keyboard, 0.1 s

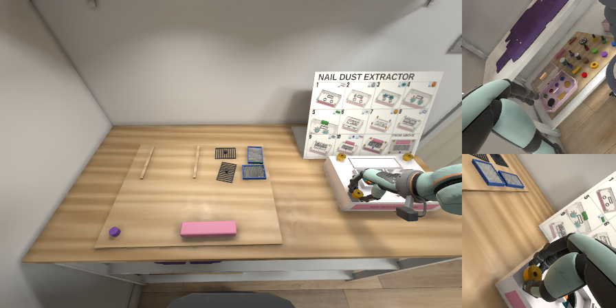R 350 429 232, -1 100 -1, -25 1 97, 17, tips 12 25 104, 21 55 106, 5 54 106. L -332 842 -103, 0 100 0, 0 0 -100, 81, tips 13 10 103, 18 -89 104, 3 -89 105. Base. Head 0 38. Camera 1311, 0 75 66, 100 0 0

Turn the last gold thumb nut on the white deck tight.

R> w1 e11 x15
